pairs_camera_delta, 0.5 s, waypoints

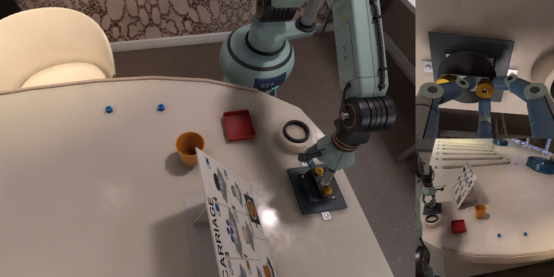R 311 88 725, 0 54 84, 26 -81 52, 28, tips 0 -22 147, 19 11 146, -19 11 146. Base. Camera 723, 1 -54 -84

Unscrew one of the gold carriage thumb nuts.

position x=+0 y=-1 z=+0 rotation rx=-0.1 ry=+7.4 rz=+11.6 grip=+4 thumb thumb_x=+0 thumb_y=-1 thumb_z=+0 index index_x=+1 index_y=+1 index_z=+0 middle middle_x=-1 middle_y=+1 middle_z=+0 | base forward=+0 left=+0 turn_left=+0.0
